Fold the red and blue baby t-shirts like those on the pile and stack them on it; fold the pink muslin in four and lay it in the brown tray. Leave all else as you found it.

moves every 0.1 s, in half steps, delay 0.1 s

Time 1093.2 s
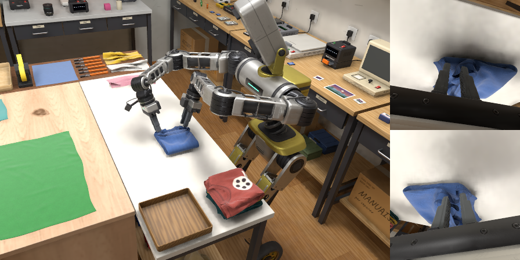C536 R469723552535591479461535585019e483674628 L497723565474593476546490412020e532659510

R495492516513498501500 L492492512508500503500
R495490511511498502500 L496490507505498503500
R496486507510498499500 L498486503503494502500
R497480505507498497500 L500480500503492502500
R498474503505498496503 L501476498503492502503
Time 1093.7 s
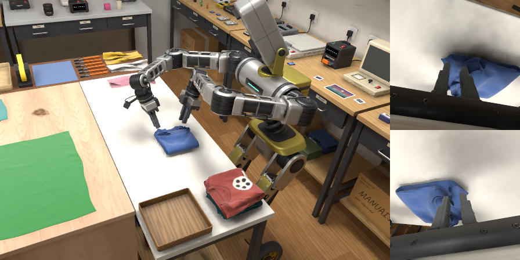C536 R468720555535593489460526588019e482671626 L495720567472594480549496413020e532658510

R499470502506498494500 L501470498503492502500
R497470501508498495500 L501470498502494501500
R498480499 L499480497
L500494500500498500500
L500500500
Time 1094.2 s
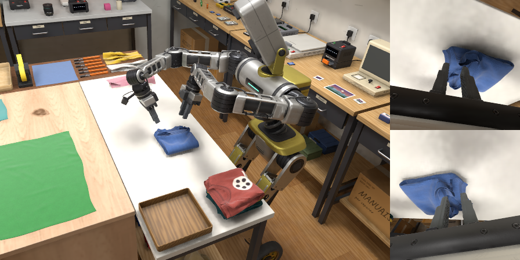C536 R468714556538592493459523588022e481668622 L495713567472594481553498415023e532655509

hold
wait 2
R500500500501500498503 L501500498503488502500
R501498498499498497505 L502498497507474507504
R502498497499498497500 L502498497509468508500
R502498497502498497500 L499498497509468508500
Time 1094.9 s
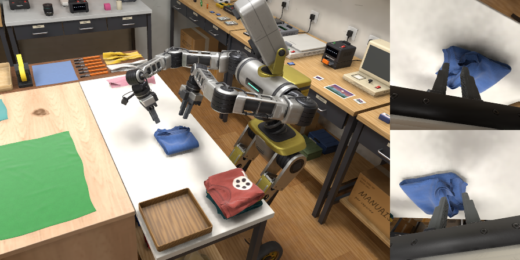C536 R468713555539592494459524588027e481668622 L496713566472594480561502421027e532655509

R502498497502498497500 L499498497507468507500
R500498496501498498504 L500498496507468507505
R499498497499498497500 L502498497509468508500
R501498498500498496503 L502498497509468508500
R502500497502498497500 L499500497509466508500
